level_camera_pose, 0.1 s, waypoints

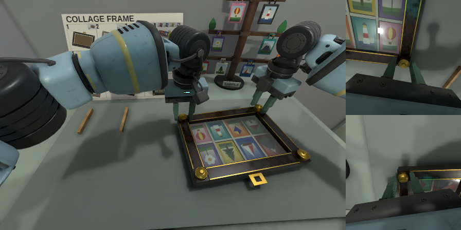R 296 312 363, 0 100 2, 36 1 -93, 34. L 33 312 316, 0 100 0, -100 0 -9, 35. Base. Camera 376, 0 70 71, 100 0 0
R574578341500600502536501407034 L508578329500600500400500491035 B500500500

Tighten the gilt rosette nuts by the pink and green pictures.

R574578341500600502595500468034 L508578329500600500444500417035 B500501500
